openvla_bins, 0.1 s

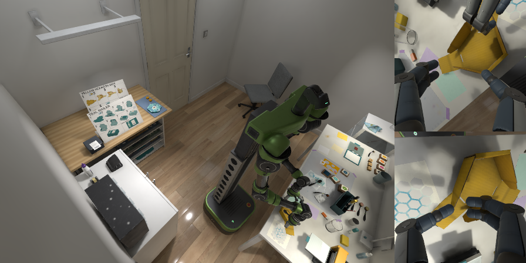R 715 695 1435, 12 46 88, 70 -67 26, 19, tips 0 -19 129, 12 18 130, -12 17 130. L 776 571 1468, 27 86 42, -94 14 32, 80, tips 0 49 146, 12 -48 147, -12 -48 147. Base. Camera 2278, 10 -65 -76

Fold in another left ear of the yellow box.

128 128 128 128 128 128 40 128 128 128 128 128 128 128 128 128 126 128 128 122 149 137 163 128 128 128 128 128 128 128 128 128 128 128 128
